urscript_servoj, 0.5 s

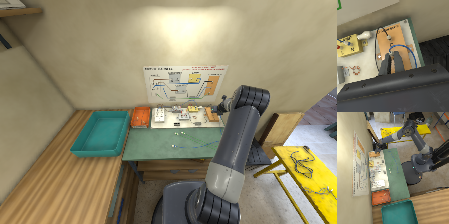R joints 25 57 69 35 27 -54, 677 -224 72, 56 2 -83, 3 -100 0, 11. Torso joints 480. Base. Head 0 45. Camera 23 152 728, 71 0 -71, 0 -100 0
servoj([0.4361, 0.9896, 1.2105, 0.6028, 0.4716, -0.9447])
rq_move(230)
set_torso([0.480])
set_base([0.000, 0.000, 0.0000])
set_head([0.0001, 0.7862])

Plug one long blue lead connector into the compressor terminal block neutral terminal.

servoj([0.4346, 1.0004, 1.2040, 0.6069, 0.4652, -0.9445])
rq_move(254)
set_base([0.000, 0.000, -0.0002])
set_head([-0.0028, 0.7863])
